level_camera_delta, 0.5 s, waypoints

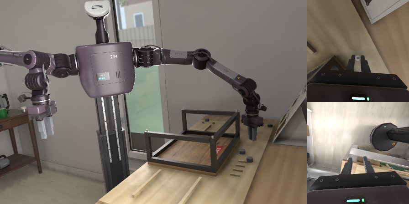R -442 290 958, 0 100 0, 22 0 98, 34. L 477 517 1298, 0 100 0, 37 0 -93, 17. Base. Camera 564, -2 21 98, 100 9 0

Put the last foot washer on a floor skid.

R500500500500500500500 L488390488500500500498 B500500500
